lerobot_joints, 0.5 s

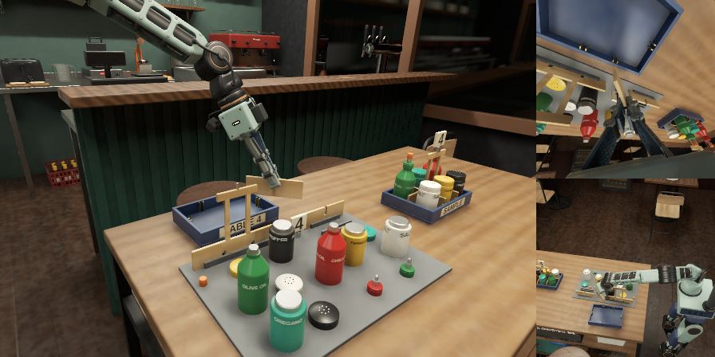R joints -56 56 -55 95 28 36 48, 620 78 136, 32 -35 -88, 75 66 1, 5. Torso joints 437. Base. Camera 181 -465 416, 57 73 -37, 79 -61 2
{"j1.pos": -55.7, "j2.pos": 55.9, "j3.pos": -54.8, "j4.pos": 94.7, "j5.pos": 28.5, "j6.pos": 36.3, "j7.pos": 48.1, "grip.pos": 4, "t1.pos": 436.8, "forward.pos": 0.0, "left.pos": 0.0, "turn_left.pos": 0.0}

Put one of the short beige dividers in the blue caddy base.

{"j1.pos": -64.9, "j2.pos": 64.1, "j3.pos": -61.4, "j4.pos": 89.6, "j5.pos": 30.6, "j6.pos": 53.1, "j7.pos": 74.6, "grip.pos": 0, "t1.pos": 436.8, "forward.pos": -0.2, "left.pos": -0.1, "turn_left.pos": 0.0}
